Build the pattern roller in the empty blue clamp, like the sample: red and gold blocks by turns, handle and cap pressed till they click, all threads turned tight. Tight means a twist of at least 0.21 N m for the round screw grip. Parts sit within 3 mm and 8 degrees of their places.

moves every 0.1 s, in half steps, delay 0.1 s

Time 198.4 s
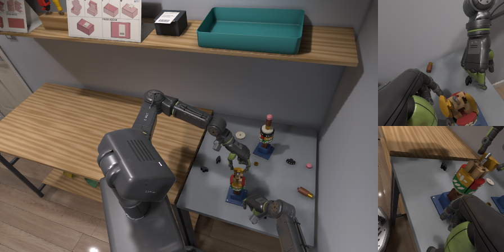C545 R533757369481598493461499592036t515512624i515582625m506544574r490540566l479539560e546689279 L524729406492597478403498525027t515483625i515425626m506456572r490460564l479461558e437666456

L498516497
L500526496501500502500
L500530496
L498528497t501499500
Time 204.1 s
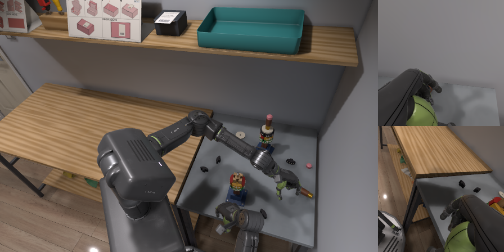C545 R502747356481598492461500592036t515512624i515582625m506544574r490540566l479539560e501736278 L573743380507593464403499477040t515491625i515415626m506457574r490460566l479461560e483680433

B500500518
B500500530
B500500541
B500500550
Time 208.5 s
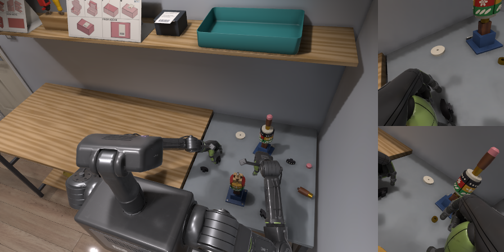C545 R550748419487598518539488591036t515512624i515582625m506544574r490540566l479539560e538730316 L504769453532593481452499412040t515491625i515415626m506457574r490460566l479461560e407696421

R570542490503584494500
R570544494503578494500
R557538499501560495500
R537526504500540496500
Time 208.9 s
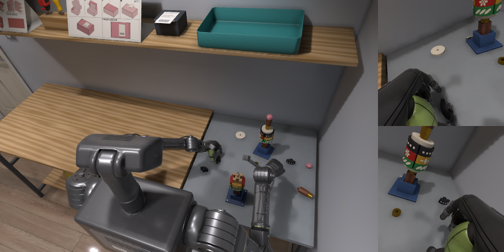C545 R566757418503597524583484554036t515512624i515582625m506544574r490540566l479539560e525736322 L504769453532593481452499412040t515491625i515415626m506457574r490460566l479461560e407696421

R516512504
R503504501499506498500
hold
hold
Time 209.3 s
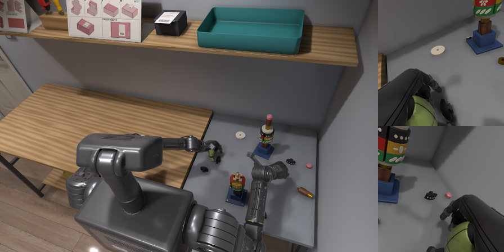C545 R571760418508597523589483543036t515512624i515582625m506544574r490540566l479539560e523737325 L504769453532593481452499412040t515491625i515415626m506457574r490460566l479461560e407696421

hold
hold
R497496502 L496498500
hold
hold
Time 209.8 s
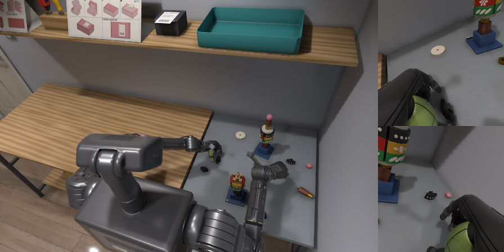C545 R570760419508597523589483543036t515512624i515582625m506544574r490540566l479539560e523737325 L504769453532593481452499412040t515491625i515415626m506457574r490460566l479461560e407696421

hold
L496508498i500501500
L496516498m500500499r500500499l500500499
L496516498m500500501r499500500l499500500
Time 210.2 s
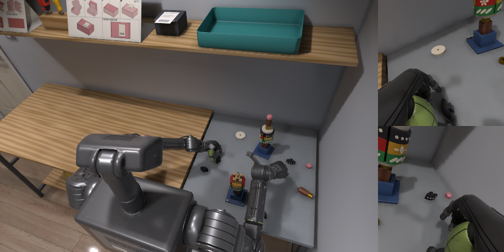C545 R570760419508597523589483543036t515512624i515582625m506544574r490540566l479539560e523737325 L504770453532593481452499412040t515491625i515416626m506457574r490460566l479461560e407697421

L497510499t500499500m500500499r500500499l500500499
hold
hold
Lr500500499
